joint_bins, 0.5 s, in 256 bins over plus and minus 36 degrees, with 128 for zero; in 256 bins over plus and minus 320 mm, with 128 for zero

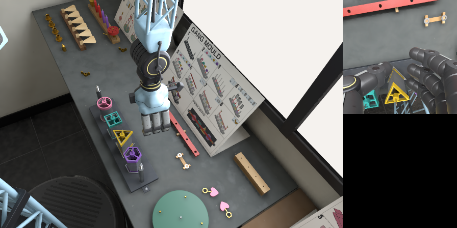R joints 51 65 -4 123 -4 -8 100, 304 -378 151, -5 -3 -100, -85 -52 6, 25, tips 0 -25 176, 30 24 178, 0 23 178, -30 23 178. Torso joints 875. Camera -172 -514 905, 57 9 -82, 23 -97 6

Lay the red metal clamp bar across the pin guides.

102 135 113 113 45 122 70 45 128 128 128 128 128 128 128 129 128 128 128 128 128
